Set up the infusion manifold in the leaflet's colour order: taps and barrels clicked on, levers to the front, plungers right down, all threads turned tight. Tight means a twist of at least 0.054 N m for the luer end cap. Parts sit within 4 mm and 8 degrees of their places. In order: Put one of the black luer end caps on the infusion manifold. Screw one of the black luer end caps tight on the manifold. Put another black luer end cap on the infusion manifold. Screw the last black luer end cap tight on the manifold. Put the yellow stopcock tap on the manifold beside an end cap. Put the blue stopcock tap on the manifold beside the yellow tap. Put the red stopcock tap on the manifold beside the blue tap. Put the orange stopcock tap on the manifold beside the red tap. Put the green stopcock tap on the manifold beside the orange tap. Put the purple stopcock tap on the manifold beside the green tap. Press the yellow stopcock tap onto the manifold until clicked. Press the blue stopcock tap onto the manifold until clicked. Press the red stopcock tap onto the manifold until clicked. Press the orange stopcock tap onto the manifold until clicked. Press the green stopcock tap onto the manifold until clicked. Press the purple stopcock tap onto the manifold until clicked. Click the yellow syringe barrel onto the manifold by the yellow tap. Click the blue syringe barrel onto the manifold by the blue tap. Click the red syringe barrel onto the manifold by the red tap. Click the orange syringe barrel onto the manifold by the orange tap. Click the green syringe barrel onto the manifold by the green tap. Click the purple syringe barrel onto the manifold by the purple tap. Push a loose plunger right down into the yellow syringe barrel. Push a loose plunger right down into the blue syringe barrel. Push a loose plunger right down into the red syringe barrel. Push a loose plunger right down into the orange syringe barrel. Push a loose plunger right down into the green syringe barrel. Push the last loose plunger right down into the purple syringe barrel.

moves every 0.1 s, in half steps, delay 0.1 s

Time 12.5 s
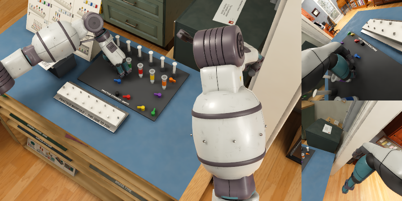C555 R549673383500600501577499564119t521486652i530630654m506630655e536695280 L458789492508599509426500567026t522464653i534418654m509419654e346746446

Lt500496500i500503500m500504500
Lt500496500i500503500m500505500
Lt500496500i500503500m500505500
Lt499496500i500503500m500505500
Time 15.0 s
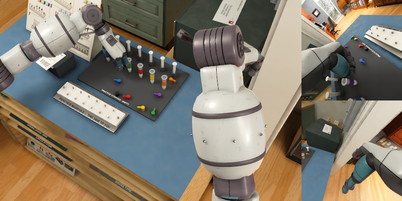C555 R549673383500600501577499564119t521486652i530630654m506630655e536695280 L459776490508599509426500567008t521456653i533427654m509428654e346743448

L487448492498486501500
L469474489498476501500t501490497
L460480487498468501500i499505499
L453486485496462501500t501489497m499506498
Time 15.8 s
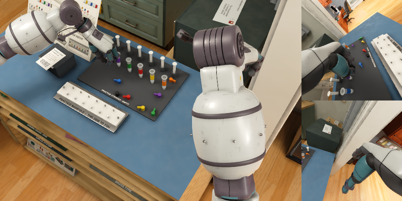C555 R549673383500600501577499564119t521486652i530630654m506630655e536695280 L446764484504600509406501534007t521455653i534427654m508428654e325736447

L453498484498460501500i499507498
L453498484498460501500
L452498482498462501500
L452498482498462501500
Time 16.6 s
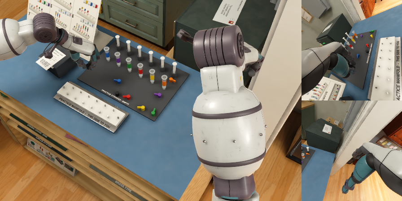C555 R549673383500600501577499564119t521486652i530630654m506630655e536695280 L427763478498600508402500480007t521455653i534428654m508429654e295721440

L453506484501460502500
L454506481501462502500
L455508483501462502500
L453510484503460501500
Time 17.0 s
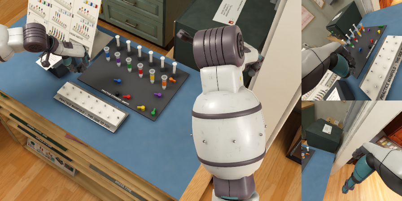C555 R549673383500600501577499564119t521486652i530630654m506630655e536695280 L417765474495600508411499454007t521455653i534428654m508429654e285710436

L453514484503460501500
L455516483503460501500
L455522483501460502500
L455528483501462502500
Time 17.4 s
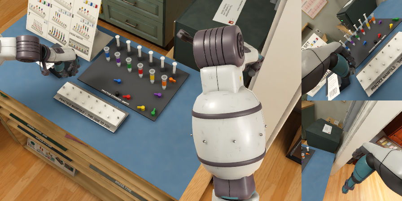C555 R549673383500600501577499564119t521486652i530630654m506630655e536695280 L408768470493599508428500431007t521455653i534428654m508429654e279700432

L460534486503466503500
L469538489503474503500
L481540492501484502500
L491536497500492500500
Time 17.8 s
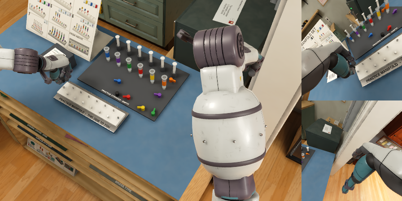C555 R549673383500600501577499564119t521486652i530630654m506630655e536695280 L400774468490599507444500417007t521455653i534428654m508429654e278696431

L497526499t501491498i499505499m500504498
L500516500
L500508500
L500504500
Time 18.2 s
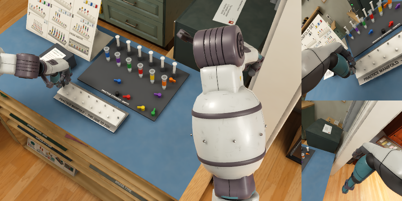C555 R549673383500600501577499564119t521486652i530630654m506630655e536695280 L399779468490599507446500416007t521456653i534428655m508428654e278697431

L500502500
hold
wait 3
L497502499499500498500
L497502499498500494500
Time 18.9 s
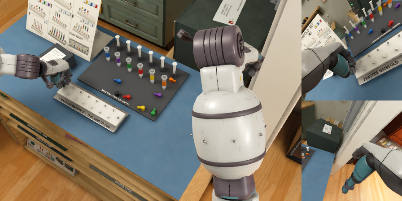C555 R549673383500600501577499564119t521486652i530630654m506630655e536695280 L399780468490599507446500416007t521456653i534428655m508428654e278698431

L497504499500500494500
L497504499499500492500
L497506499498500492500
L498506501498500494500
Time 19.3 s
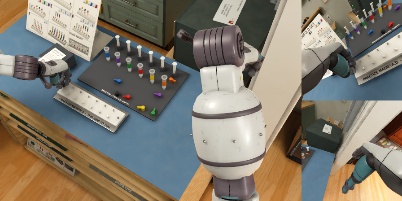C555 R549673383500600501577499564119t521486652i530630654m506630655e536695280 L399780467494600507446502416007t521456653i534428655m508428654e277695430

L500510500
L500512500
L500512500
hold
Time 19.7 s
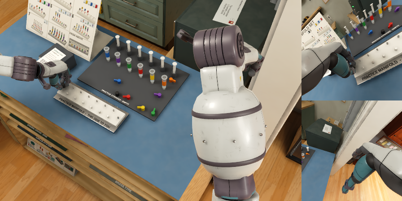C555 R549673383500600501577499564119t521486652i530630654m506630655e536695280 L399782467496600506446503416007t521456653i534428655m508428654e276693429

hold
L500502500t500490497i498505498
Lt500491497
hold
L500502500500510500500t501487495i499507497m500506497
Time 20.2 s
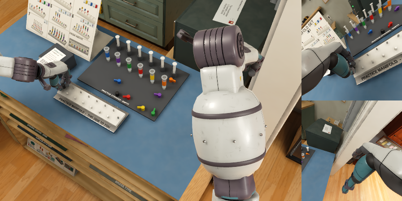C555 R549673383500600501577499564119t521486652i530630654m506630655e536695280 L399783467496600506446503416008t521456653i533427655m508429654e277694430

L498500501499528498500t501488497m500505498e488474487
L498502501500546500500t501487496m500505498
L498500501500556500500
L498502501500562500500t501485495i498508497m500506497
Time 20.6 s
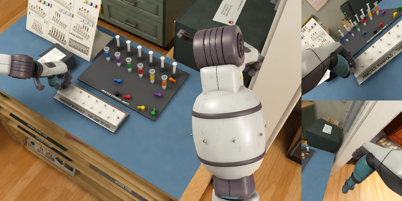C555 R549673383500600501577499564119t521486652i530630654m506630655e536695280 L399783467497600507429503430007t521455653i534428654m508429653e275690428

L498500501497560499500t501483494i498509497m500508496
L498500501497554499500
L500500500499546498500e511472503
L500500500499544498500i498510497
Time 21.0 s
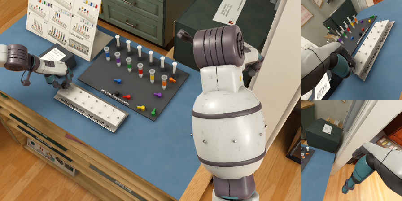C555 R549673383500600501577499564119t521486652i530630654m506630655e536695280 L398783467500600506407502463006t521455653i533428654m509429653e274683426

L501500502499542498500
L499500503500546500500
L499500503500550500500
L501500502498552501500
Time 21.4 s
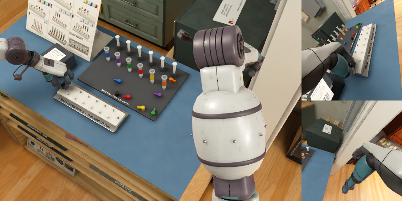C555 R549673383500600501577499564119t521486652i530630654m506630655e536695280 L398783468502600507400503493007t521455653i533428655m509429653e276682427

L501500502498554501500
L501500502498568501500
L501500502500584500500
L501500502500596500500
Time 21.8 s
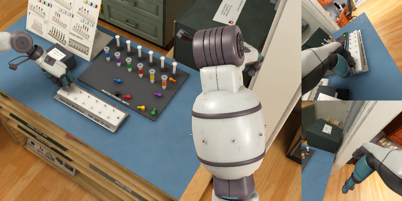C555 R549673383500600501577499564119t521486652i530630654m506630655e536695280 L398783468505600504406503535007t521455653i533428655m509429653e277694430

L501500502499598503500
L502500499499600503500e584624540
L502500499499600503500
L502500499501602504500
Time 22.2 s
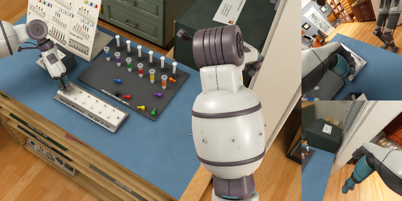C555 R549673383500600501577499564119t521486652i530630654m506630655e536695280 L399783468508600500449504586007t521455653i533428654m509429653e288717437

L502500499501600504500
L502500499502584506500
L502500499502562506500
L501500497501548504500e544512513
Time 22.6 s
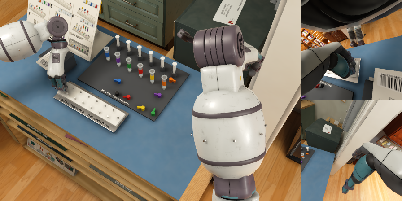C555 R549673383500600501577499564119t521486652i530630654m506630655e536695280 L399783468506600496509503600007t521456653i533429654m509429653e307732443

L501500497501546504500e535484516
L501500497503546503500e528456521
L501500497503544503500e524438524
L499500498501544502500e524440522
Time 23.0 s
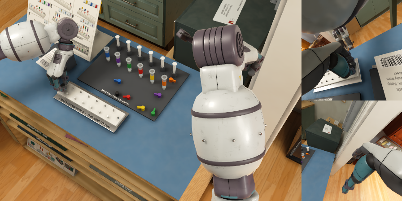C555 R549673383500600501577499564119t521486652i530630654m506630655e536695280 L399784468504600495540503592007t521456653i533429654m509430653e314730446

L499500498501544502500e523440520
L499500498501544502500e522444516
L499500498503544501500e521444514
L499500498503546501500e523452512
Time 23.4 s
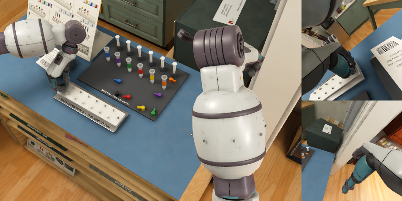C555 R549673383500600501577499564119t521486652i530630654m506630655e536695280 L399784468503600493565503576007t521456653i533429654m509430653e318718450

L499500498501536502500e519468508
L499500498501518502500
L497500499
hold
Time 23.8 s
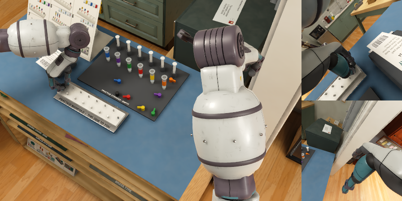C555 R549673383500600501577499564119t521486652i530630654m506630655e536695280 L399784468501600493579503561007t521456653i533429654m509430653e321711451

Lm500506498
Lt501488497i499505498m500504499
Lt500497499i500501499m500501499
Lt500501500i500499500m500500499
Lm500499500
Li500499500m500499500
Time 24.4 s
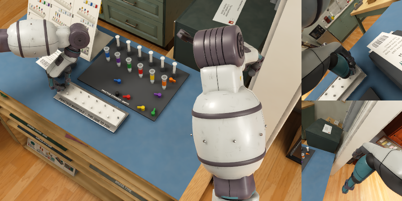C555 R549673383500600501577499564119t521486652i530630654m506630655e536695280 L399784468501600493579503561010t521458653i534428654m509429653e321711451

Lt500500499i500499500m500498500
Lt500503500i500496500m500495500
Lt500507499i500492500m500490500
Lt500510500i500491500m500489501
Lt500507500m500493501
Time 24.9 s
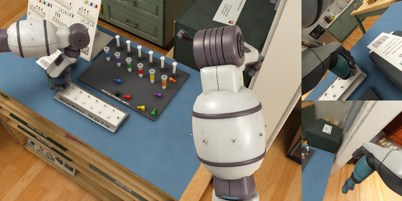C555 R549673383500600501577499564119t521486652i530630654m506630655e536695280 L399784468501600494579503561018t521462653i534424654m509424653e321711451

Lt500503500
hold
Lt500499500
hold
L500500500501494502500
L500500500501476502500
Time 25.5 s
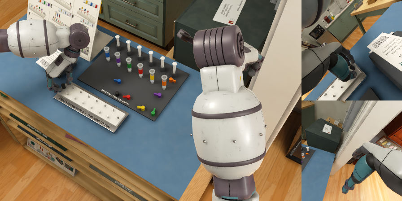C555 R549673383500600501577499564119t521486652i530630654m506630655e536695280 L399784468501600494579503561030t521467653i534417654m509417654e321711451

L500500500501450502500
L498500501501422504500e470496493
L498500501502402506500
L498500501502392506500
